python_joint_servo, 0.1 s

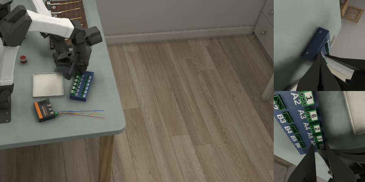R joints 16 16 103 53 78 -53, 394 -204 45, 8 24 -97, -94 35 1, 25. L joints 54 37 108 -26 76 -94, 406 -175 33, 30 -83 -47, 23 -42 88, 0. Camera 279 -1362 1248, 21 63 -75, 97 -22 9
right.servo_j([0.276, 0.279, 1.791, 0.921, 1.358, -0.920])
right.gripper.move(0.025)
left.servo_j([0.942, 0.638, 1.891, -0.452, 1.318, -1.636])
left.gripper.move(0.000)

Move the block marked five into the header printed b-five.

right.servo_j([0.276, 0.276, 1.799, 0.919, 1.356, -0.920])
right.gripper.move(0.004)
left.servo_j([0.942, 0.638, 1.891, -0.453, 1.319, -1.635])
